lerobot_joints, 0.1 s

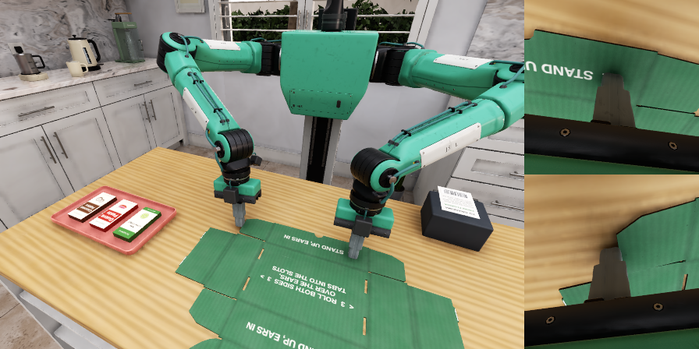R joints 99 23 -121 85 96 -56 61, 670 -101 16, 14 8 -99, 0 100 8, 0. L joints 93 33 -111 87 86 -66 55, 673 188 16, 14 0 -99, 1 100 0, 0. Torso joints 554. Base. Camera 1108 124 471, -79 -29 -53, -35 94 0
{"right_j1.pos": 99.0, "right_j2.pos": 22.8, "right_j3.pos": -120.9, "right_j4.pos": 85.3, "right_j5.pos": 96.4, "right_j6.pos": -55.5, "right_j7.pos": 60.6, "right_grip.pos": 0, "left_j1.pos": 93.1, "left_j2.pos": 33.4, "left_j3.pos": -111.3, "left_j4.pos": 87.5, "left_j5.pos": 86.4, "left_j6.pos": -65.9, "left_j7.pos": 54.9, "left_grip.pos": 0, "t1.pos": 554.4, "forward.pos": 0.0, "left.pos": 0.0, "turn_left.pos": 0.0}

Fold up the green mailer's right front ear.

{"right_j1.pos": 97.4, "right_j2.pos": 27.6, "right_j3.pos": -117.1, "right_j4.pos": 87.1, "right_j5.pos": 99.5, "right_j6.pos": -50.2, "right_j7.pos": 55.2, "right_grip.pos": 0, "left_j1.pos": 92.6, "left_j2.pos": 33.3, "left_j3.pos": -111.4, "left_j4.pos": 87.2, "left_j5.pos": 86.0, "left_j6.pos": -65.2, "left_j7.pos": 55.0, "left_grip.pos": 0, "t1.pos": 554.5, "forward.pos": 0.1, "left.pos": 0.2, "turn_left.pos": 0.0}
